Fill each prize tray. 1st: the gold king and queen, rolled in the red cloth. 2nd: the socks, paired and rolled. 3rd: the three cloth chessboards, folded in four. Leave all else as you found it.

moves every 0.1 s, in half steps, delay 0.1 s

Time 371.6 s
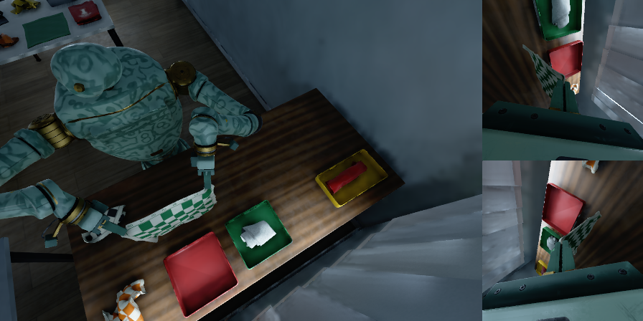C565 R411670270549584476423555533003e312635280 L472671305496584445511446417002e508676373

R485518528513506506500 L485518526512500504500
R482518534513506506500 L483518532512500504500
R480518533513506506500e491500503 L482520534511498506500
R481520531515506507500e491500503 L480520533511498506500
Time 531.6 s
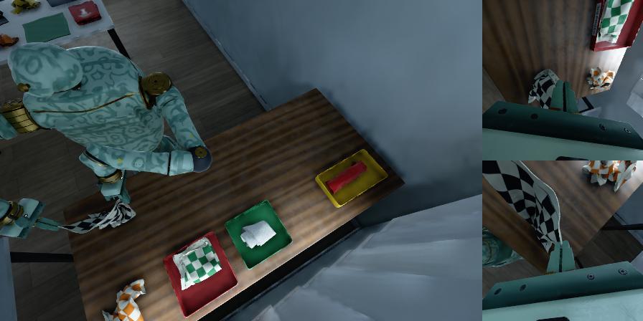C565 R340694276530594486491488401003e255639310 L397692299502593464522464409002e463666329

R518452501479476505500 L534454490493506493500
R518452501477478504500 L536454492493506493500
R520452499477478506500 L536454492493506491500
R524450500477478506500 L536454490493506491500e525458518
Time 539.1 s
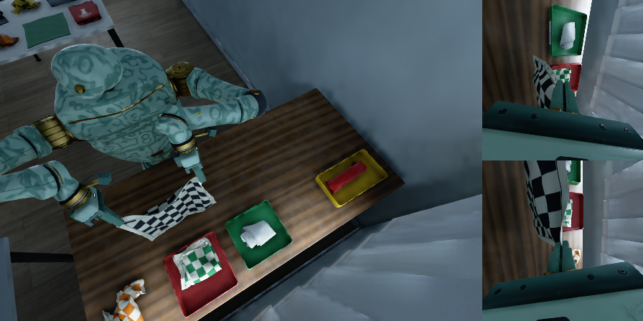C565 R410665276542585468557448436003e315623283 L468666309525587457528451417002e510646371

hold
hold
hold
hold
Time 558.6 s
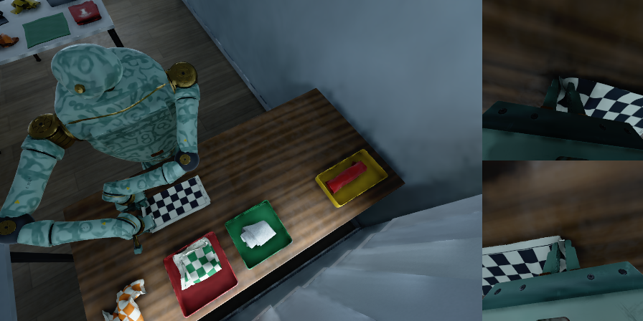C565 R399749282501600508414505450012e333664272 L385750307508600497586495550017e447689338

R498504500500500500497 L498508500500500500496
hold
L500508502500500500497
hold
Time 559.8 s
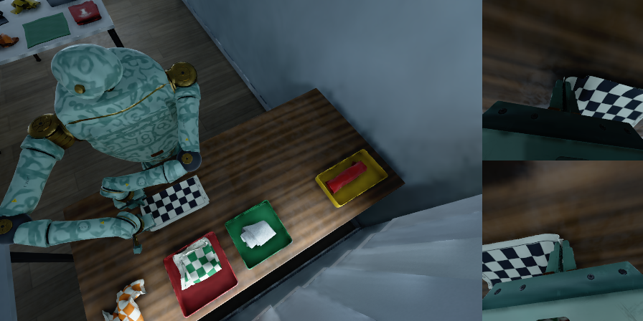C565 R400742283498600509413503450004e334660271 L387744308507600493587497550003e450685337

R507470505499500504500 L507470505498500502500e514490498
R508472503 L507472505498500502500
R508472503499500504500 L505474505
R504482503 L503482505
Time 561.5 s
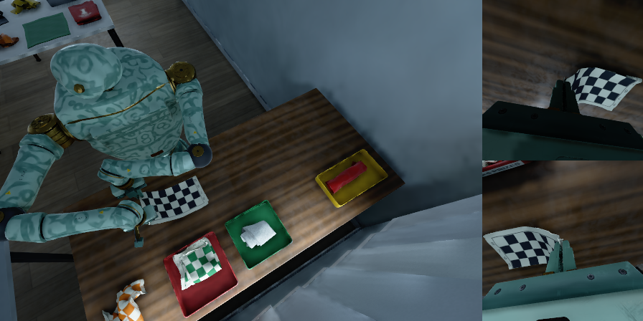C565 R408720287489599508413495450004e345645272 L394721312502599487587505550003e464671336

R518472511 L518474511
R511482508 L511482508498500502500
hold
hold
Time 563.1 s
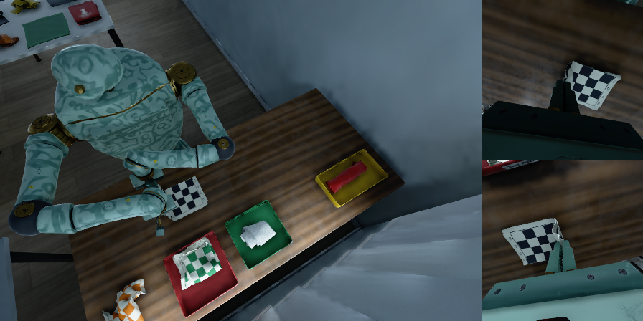C565 R422719295482598506414488450004e362644276 L409720320492599490586512550003e482675344

R529512519497500504500 L533512520503500505500e537522533
R530516517497500504500 L533516520501500504500
R530518517497500504500 L531518519497500506500
R531518519497500506500 L531518519497500506500
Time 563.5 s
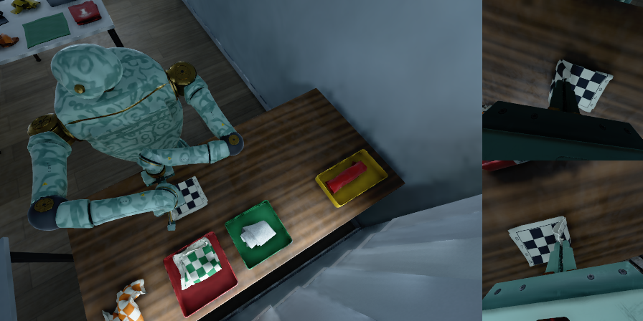C565 R429722299480598504414484451004e371646279 L416723325487599491585515550003e490679351

R531518519497500506500 L531518519497500504500
R530520517495500503500 L531520519497500504500
R528520517495500503500 L529522519497500506500
R528522517497500504500 L529524519497500506500
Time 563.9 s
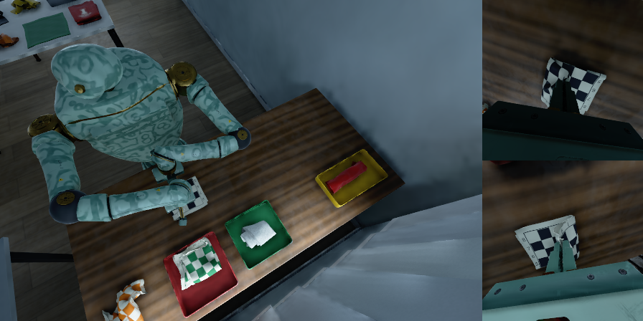C565 R436726303475597502415479451004e383650285 L424728329483598488585520549003e499686363

R528524517497500504500 L530524517497500504500e524532553
R528528517497498504500 L530526517497500504500
R528526517497498504500 L528528517497500504500
R528528517497500504500 L528530517497500504500
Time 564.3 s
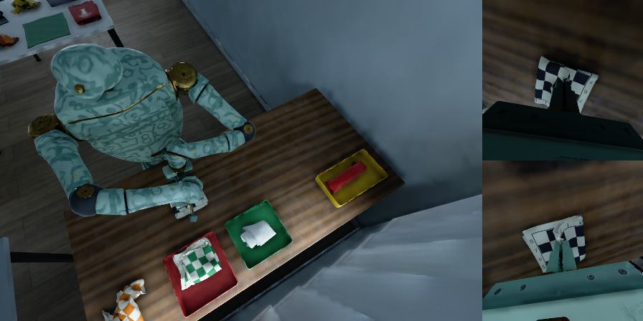C565 R442732306472596500416476451004e389653290 L430733332480597487584524549003e503691372

R526532516495500503500 L528532517497500504500
R524534516 L526534516497500504500
R524534514498500502500 L524536516
R518528511 L518528511500500502500
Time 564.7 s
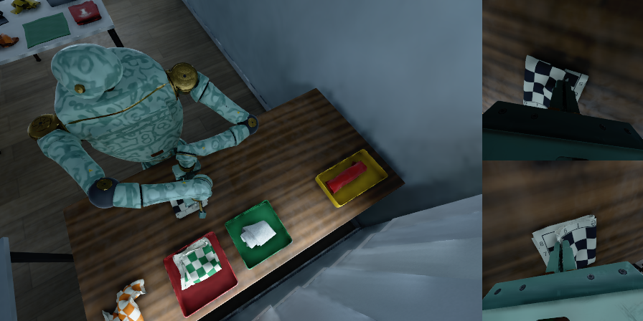C565 R447739310470595499417473452004e397659297 L436740336478596485584527548003e506696384

hold
hold
R498498500
hold
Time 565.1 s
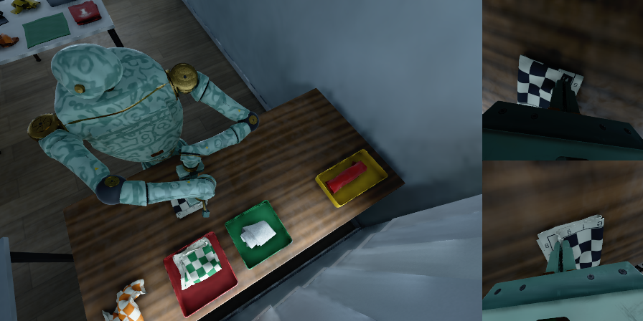C565 R449741311470595498417473452004e399662300 L437743337477596485583527548003e507697389

L500500502
R504504503500500498500 L502504502500500498500
R509514506501500492500 L504512503503500492500
R511518508502500486500 L504516503506500487500
R505518505503498482500 L502516502507500485500
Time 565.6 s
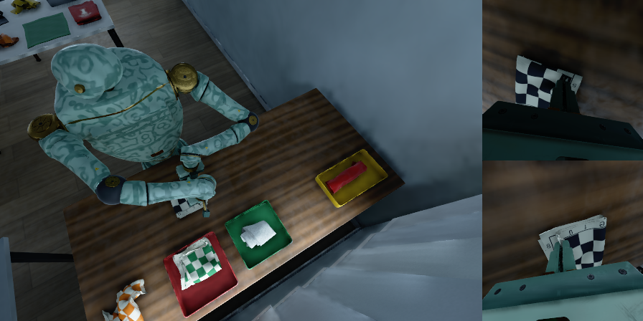C565 R451743312473596499416476452004e398664299 L438745337481597487584523549003e506698386

R500512500503498484500 L500512502506500487500
hold
hold
hold
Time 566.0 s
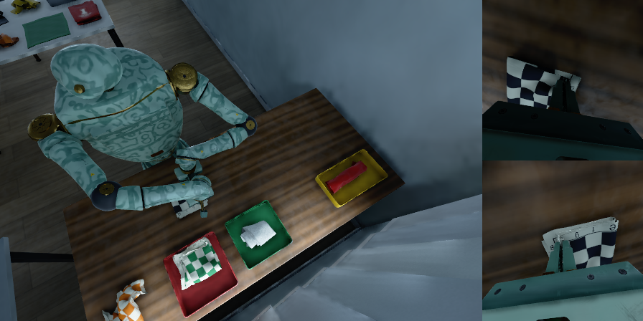C565 R451745312482598500415484450004e395665296 L438747337488599490586515549003e505698383

R506500503500500498512 L504502503500500498512
R509502506499500494500 L507502505503500496500
hold
R502500502 L502500502
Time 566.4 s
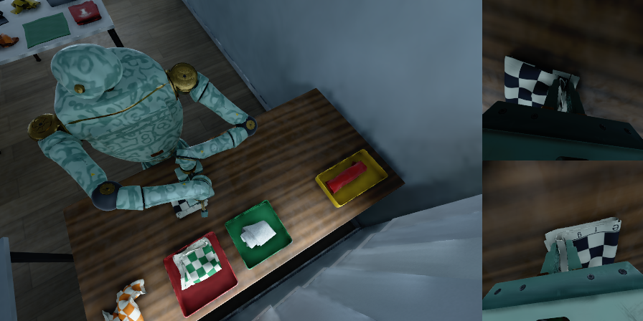C565 R452746312483599500414486450016e396665296 L439747338489599491586514549015e505697383

hold
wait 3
R503498505502500498513 L505498505500500498513
R509498508503500496500 L509498506503500496500
L507500505503500496500
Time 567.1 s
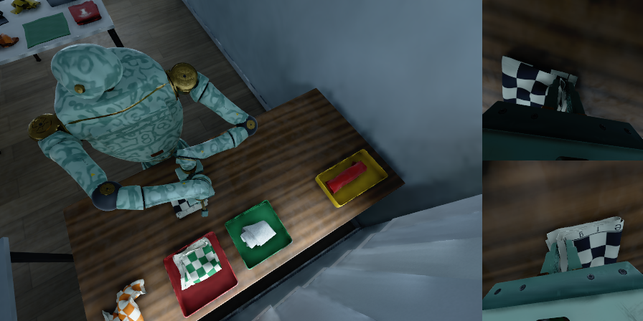C565 R453746313484599500414487450021e395665296 L440747338490599491586513549015e505697383

R504500503500500498500 L502500502
R500500500
hold
hold
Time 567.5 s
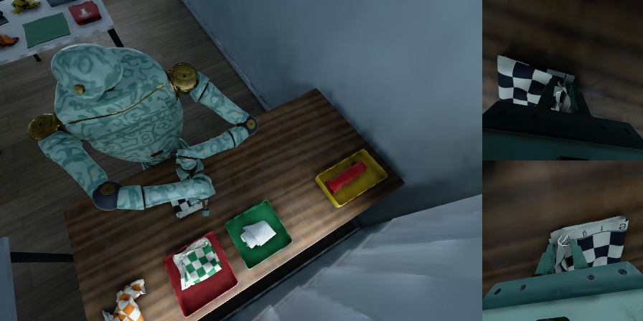C565 R454746313486599501414488450029e396666296 L441747339492599492586511550028e505696383

hold
R506498503500500498513 L504500503500500498511
R509500506503500494500 L507500505503500494500
R507500505 L507500505
R502500502
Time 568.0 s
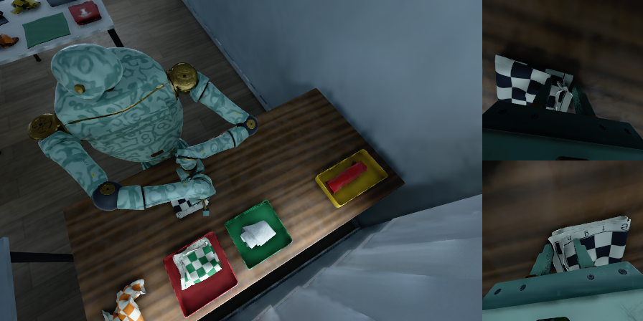C565 R455746314488599502414491450042e395666296 L442747339494600493586509550039e506696382

hold
L498500500500500500497
L498500500500500500496
hold
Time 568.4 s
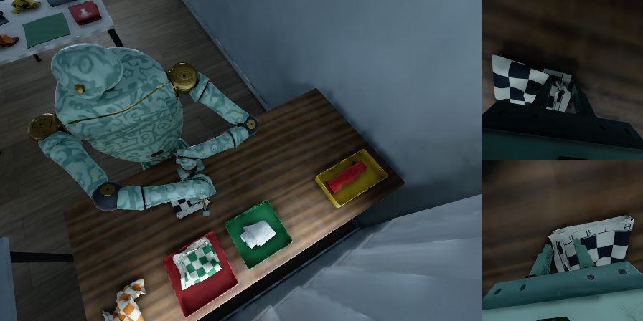C565 R455746314488599502414491450042e395666296 L442747339494600494586508550036e506696382

L500498502500500500503
hold
hold
R502498502500500500504 L503498496500500500505
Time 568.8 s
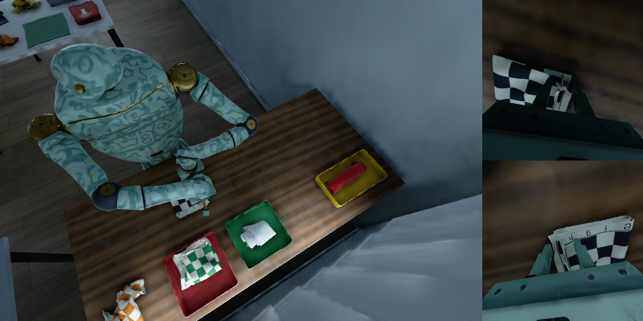C565 R455746314488599502414491450042e395666296 L442747339494600494586508550038e506696382

R501498504502500500500 L507498493
R501498504
hold
hold
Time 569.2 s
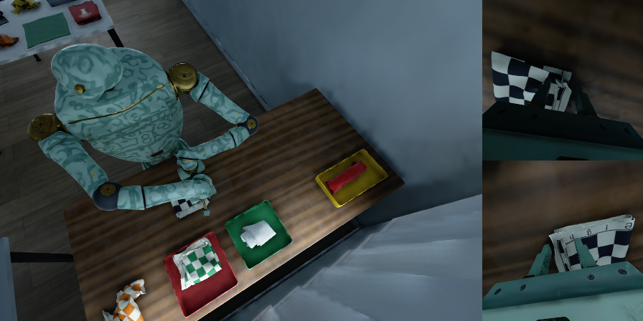C565 R455746315488599503414491450046e396666297 L443747338494600494586508550043e506695382

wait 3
R500510500498500500500 L500510500498500498500
R500518500498500498500 L500520500
R498520502498500498500 L498520502
R498516502 L498514502
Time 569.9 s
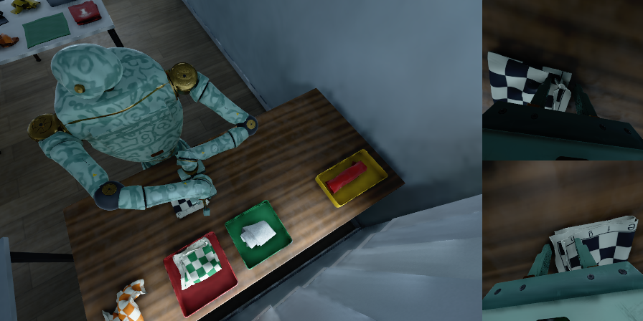C565 R456748315489599503414492450046e396668297 L443749338495600493586508550043e505697383

R500508500 L500510500
hold
hold
R492506497500500502486 L494508497498498502488
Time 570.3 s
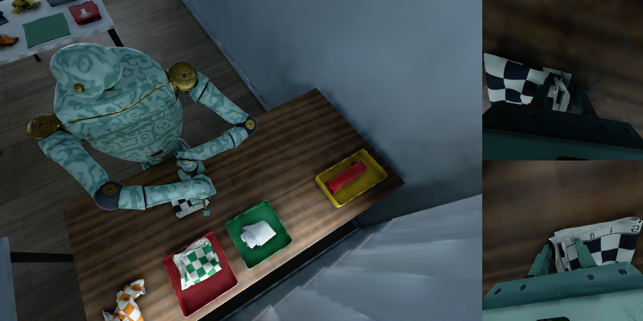C565 R455749315490599502414492450046e396668297 L443750338496600493587507550043e505697383

R489506494497500504500 L489508494497498504500
R489506492
R493506495500500502497 L492508497497500504497
L494508497
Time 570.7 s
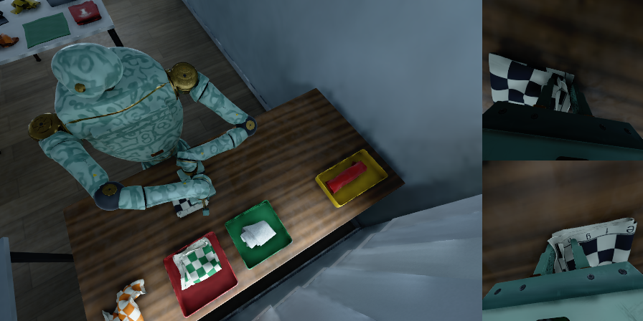C565 R454749314489599501414491450030e395668296 L442750338495600493586508550030e505697383

R496506497
L496508497500500502500
hold
hold
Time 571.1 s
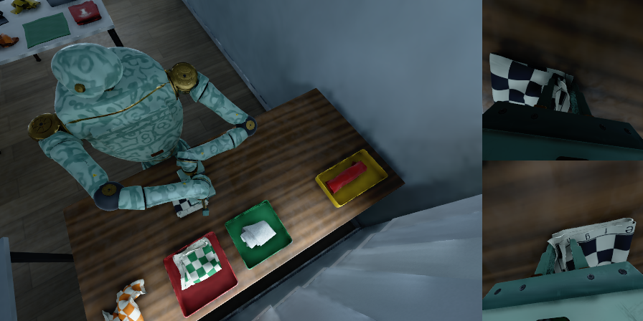C565 R454749314488599501414490450030e395668296 L442750338495600493586508550030e505697382

R491506494499500504490 L491508494495500505490
R487506492497500508500 L487508492495500507500
L487508492495500507500
L493508495497500504497e494516511
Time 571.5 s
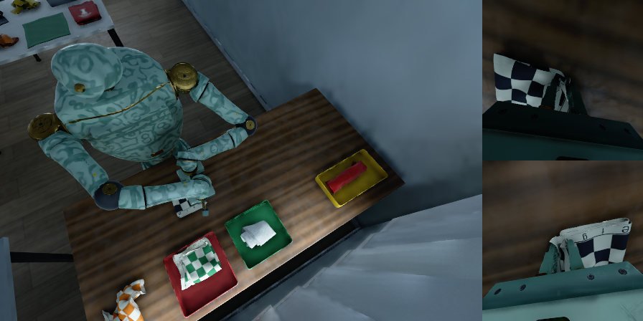C565 R453749314485599500414487450021e396668297 L441750337492599491586512550022e505698383

Le494514509
hold
hold
hold
R491506492497500504490 L489508492497500506490
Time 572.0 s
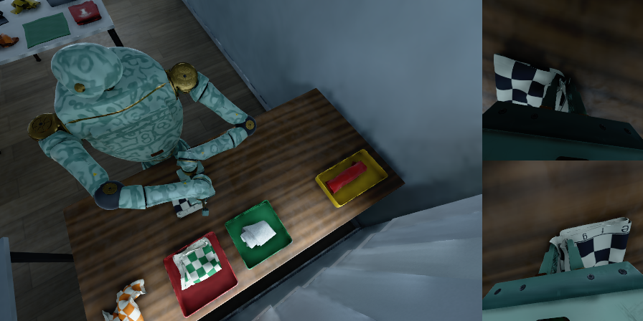C565 R453749314485599500414487450021e396667297 L441750337492599491586512550020e504699384

R486506489497500506490 L484508489497500508490
R487506492497500504492 L489510494497500504495
R495506495500500502495 L496510499500500502495
hold
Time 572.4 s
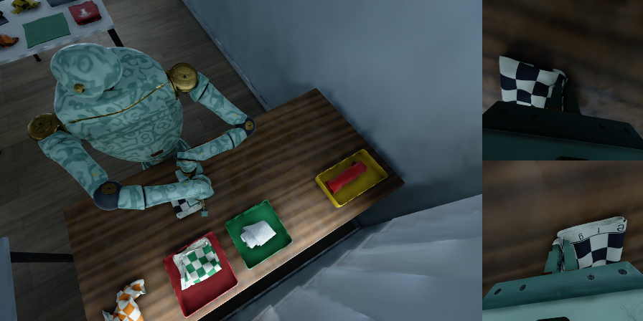C565 R451749313483599498415485450006e396667297 L439750336489599489586515549005e503700384

L500510502
hold
L500510502500500500490
R498508498500500500490
hold
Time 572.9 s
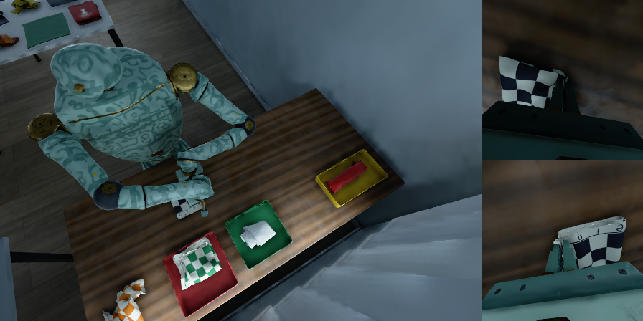C565 R451749313483599498415484450005e396667297 L439750336488599488586516549004e504700385

hold
R495498495502502498500 L498500500505498497500
R493488495507502497500 L496490499505500493500
R491480492509500495500 L492482497505500493500
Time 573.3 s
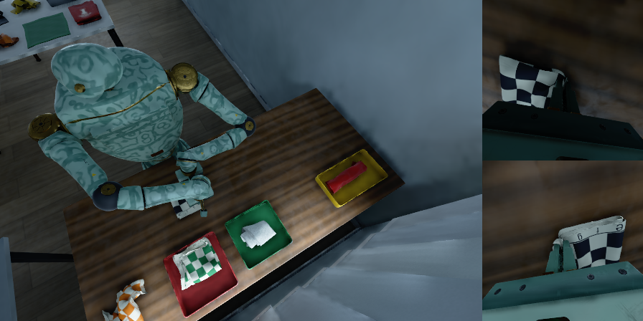C565 R451749312484599500414486451005e395667296 L439750336490599490586514550004e503700384

R493476495509500495500 L492476497503500492500
R493478495507500495500 L495478495503500492500
R491478494507500495500 L493480495501500492500
R491478492507500495500 L493480495501500492500
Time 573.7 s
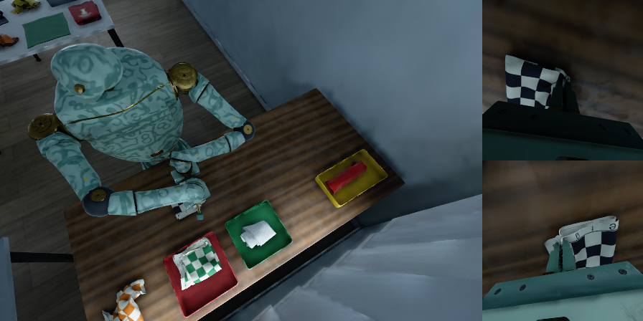C565 R449744311487599505414492450004e391664291 L437745335495600492586508550004e502696376

R491478492507500495500 L491478494501500492500
R491480492507500497500 L491478494503500492500
R491482494505500497500 L493480495501500492500
R494488497503500496500
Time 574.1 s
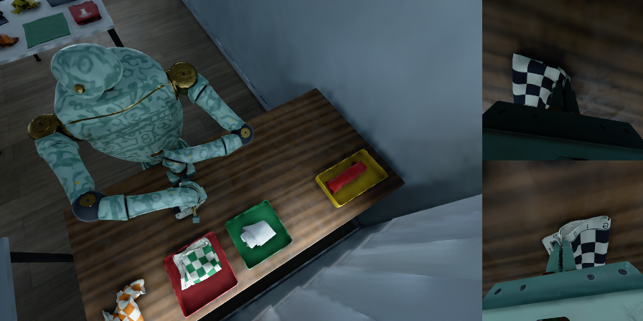C565 R447739309490599510414497450004e386662287 L436741333501600493587503550004e500692369

L498496500
hold
R500500500
hold
hold
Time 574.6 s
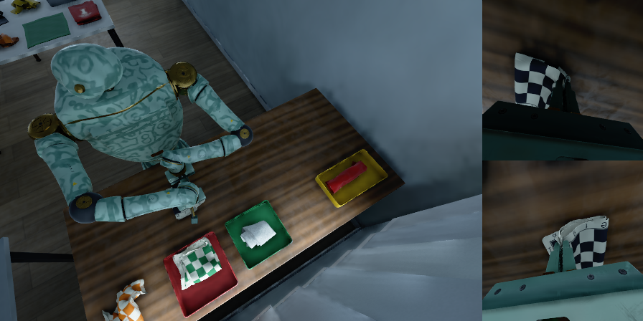C565 R447738309491599511414498450004e384662286 L435740333502600493587502550004e500690367

R500500500
R500502500
hold
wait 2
R502504502498500502500 L501506504502500502500
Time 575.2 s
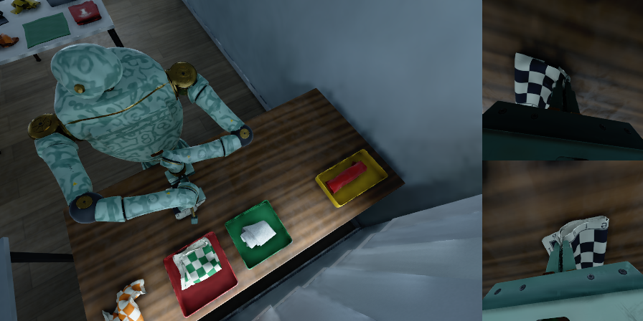C565 R447739309491599511414498450004e384662286 L435740333502600493587502550004e500690367

R505510507495500503500 L505512507501500506500
R507514509495500503500 L507514507499500508500
R507514509493500503500 L505512507499500506500
R505514507493500503500 L505512505499500506500
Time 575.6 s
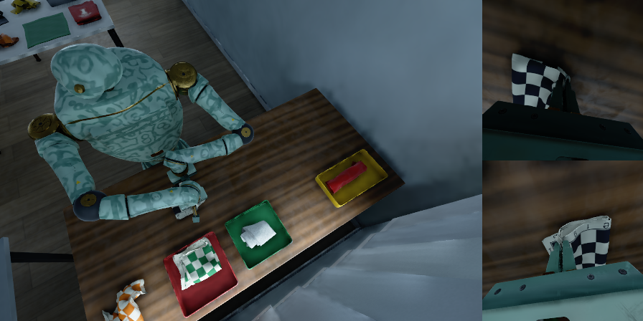C565 R448741310489599508414495450004e388663289 L436742334498600493587505550004e501693372

R505514507493500503500 L505512505499500506500
R507518509495500503500 L503508505
R507520509495500503500
R503512507
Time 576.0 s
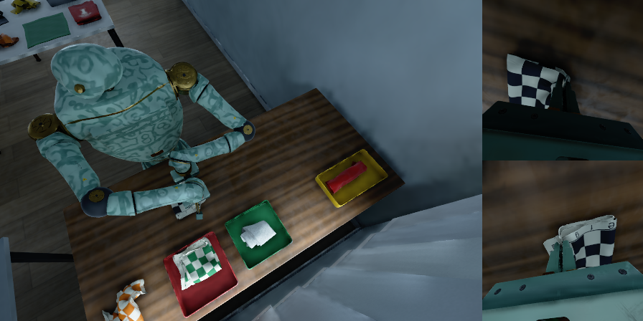C565 R449745312486599504414490450004e392665292 L437745335495600492586508550004e502695375

hold
hold
hold
R506500503500500500514
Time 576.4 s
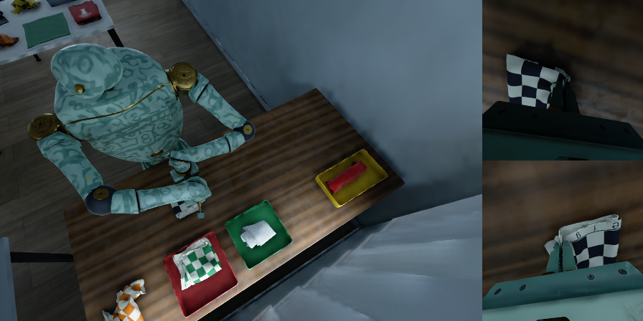C565 R450746312486599503414489451004e392665293 L437744335495600492586508550004e502695375

R509500506
R507500507
hold
hold
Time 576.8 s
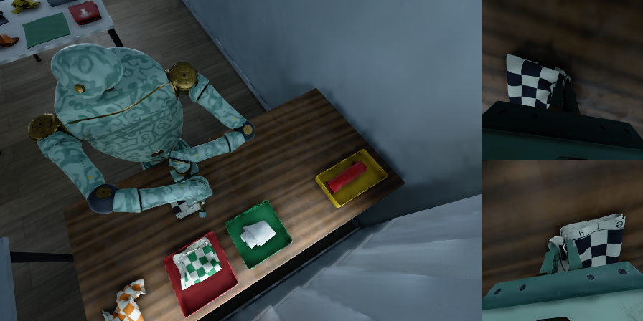C565 R451746313486599503414489450018e393665294 L437744335495600492586508550004e502695375

hold
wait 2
R506500503500500500514
R511500506502500498500
hold
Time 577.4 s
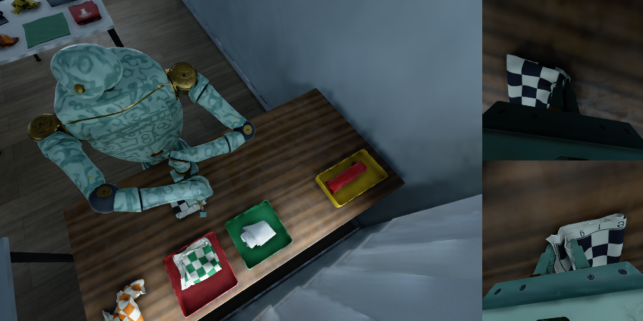C565 R452746313486599503414490450032e394666294 L437744335495600492586508550004e502695375

R502498502
hold
hold
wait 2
R508500503500500500516
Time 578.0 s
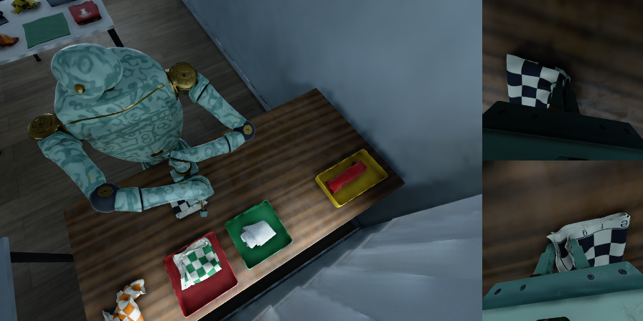C565 R453746314487599504414490450032e394666295 L437744335495600492586508550004e502695375

R513500508500500498500
R509498508
R502498502
hold
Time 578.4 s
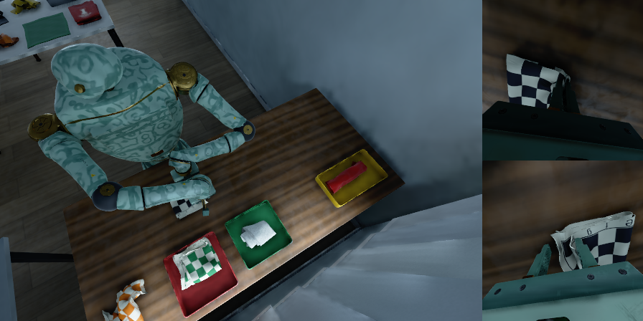C565 R454746315488599504414491450048e395666296 L437744335495600492586508550004e502695375

hold
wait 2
R493498507
R490500511502500500500
R492510509
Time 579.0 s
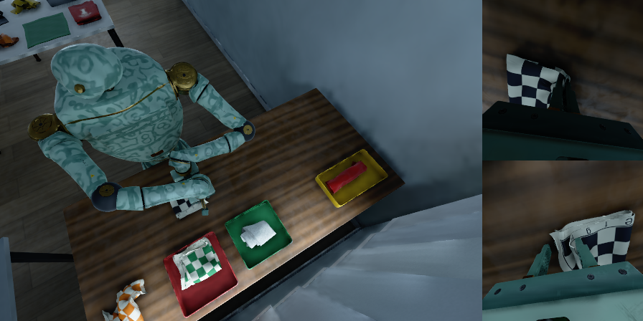C565 R453746316488599505414492450048e394666295 L437744335495600492586508550004e502695375

R495520505
R497520504500500498500
R500514502
R500508500
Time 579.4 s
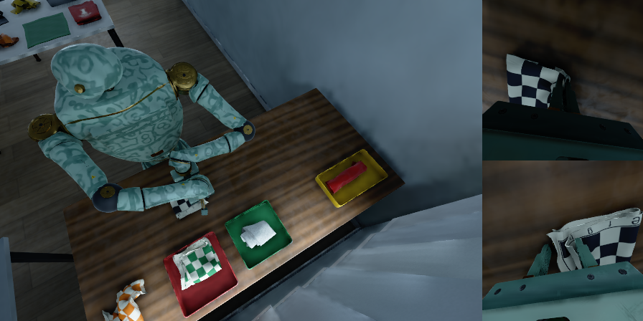C565 R453749317489599505414493450048e394668295 L437744335495600492586508550004e502695375

hold
hold
R492508497500500502485
R487508494499500504500
R487508494
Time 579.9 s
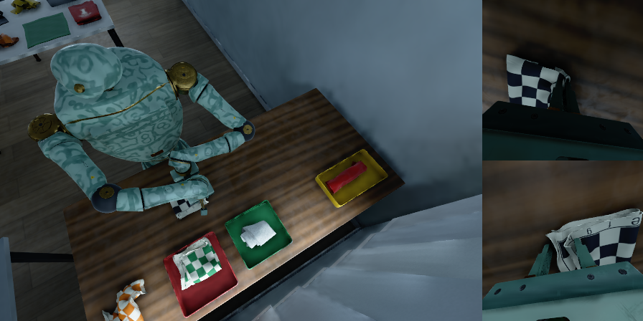C565 R452749316488599505414492450033e393668295 L437745335495600492586508550004e502695375

hold
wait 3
R491508494497500504490
R485508491497500508490
R489508494497500506495
